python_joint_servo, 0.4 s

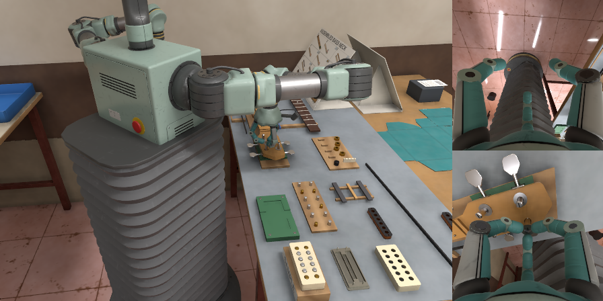R joints 91 44 -108 132 -129 92 63, 361 -179 64, 0 0 -100, -100 2 0, 16, tips 0 -16 132, 14 8 132, -14 8 132. L joints 87 74 -76 122 -128 123 -4, 380 372 188, 0 -1 -100, 98 -18 0, 80, tips 0 48 147, 42 -24 146, -41 -24 146. Torso joints 371. Base. Camera -516 -736 709, 64 54 -55, 64 -77 -2
right.servo_j([1.587, 0.764, -1.882, 2.302, -2.247, 1.597, 1.102])
right.gripper.move(0.016)
right.move_thumb(0.000, -0.016, 0.132)
right.move_index(0.014, 0.008, 0.132)
right.move_middle(-0.014, 0.008, 0.132)
left.servo_j([1.523, 1.285, -1.332, 2.128, -2.225, 2.149, -0.076])
left.gripper.move(0.080)
left.move_thumb(0.000, 0.048, 0.147)
left.move_index(0.042, -0.024, 0.146)
left.move_middle(-0.041, -0.024, 0.146)
torso.move(0.371)
base.move(0.000, 0.000, 0.000)

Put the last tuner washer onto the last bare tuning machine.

right.servo_j([1.542, 0.758, -1.901, 2.283, -2.294, 1.573, 1.113])
right.gripper.move(0.001)
right.move_thumb(0.000, -0.014, 0.131)
right.move_index(0.010, 0.006, 0.130)
right.move_middle(-0.010, 0.006, 0.130)
left.move_middle(-0.042, -0.024, 0.146)
